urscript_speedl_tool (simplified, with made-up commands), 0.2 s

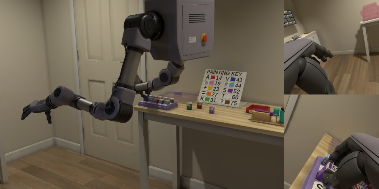R 6 506 2190, 14 92 35, 59 -37 72, 14, tips 15 33 124, 22 62 125, 5 62 125, -12 42 56, -28 39 51. L -517 450 1544, -30 87 39, 94 34 -5, 96, tips 15 12 123, 26 -105 124, 5 -106 125, -16 -106 122, -40 -102 103. Base. Camera 572, -1 22 98, 100 3 0

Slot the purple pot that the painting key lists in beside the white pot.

right: speedl(in_tool([0.003, 0.004, 0.026, 0.22, -0.14, -0.04]), a=5)
right: rq_move(255)
right: set_thumb([0.000, 0.000, 0.000])
right: set_index([0.000, 0.000, 0.000])
right: set_middle([0.000, 0.000, 0.000])
right: set_ring([0.000, 0.000, 0.000])
right: set_little([0.000, 0.000, 0.000])
left: speedl(in_tool([0.000, 0.000, 0.000, 0.00, 0.00, 0.00]), a=5)
left: rq_move(0)
left: set_thumb([0.000, 0.000, 0.000])
left: set_index([0.000, 0.000, 0.000])
left: set_middle([0.000, 0.000, 0.000])
left: set_ring([0.000, 0.000, 0.000])
left: set_little([0.000, 0.000, 0.000])
set_base([0.000, 0.000, 0.00])
